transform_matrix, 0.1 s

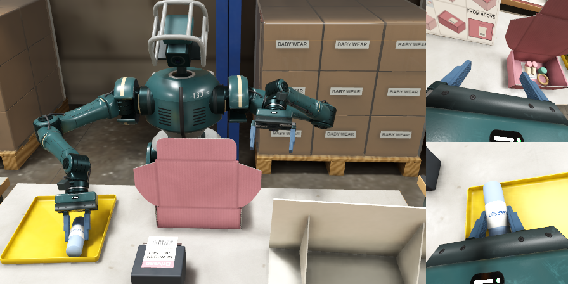R 663 -275 25, 69 8 -72, 11 -99 0, 41. L 455 288 189, 79 -16 -59, -20 -98 0, 107. Base. Camera 1671 96 827, -89 1 -45, 2 100 -1
right matrix: 0.715 0.109 0.690 0.663 0.079 -0.994 0.075 -0.275 0.694 0.001 -0.720 0.025; gripper: 0.041
left matrix: 0.574 -0.202 0.793 0.455 -0.118 -0.979 -0.164 0.288 0.810 0.001 -0.587 0.189; gripper: 0.107
base: 0.000 0.000 0.000

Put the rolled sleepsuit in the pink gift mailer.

right matrix: 0.715 0.109 0.691 0.651 0.079 -0.994 0.075 -0.274 0.695 0.001 -0.719 0.069; gripper: 0.036
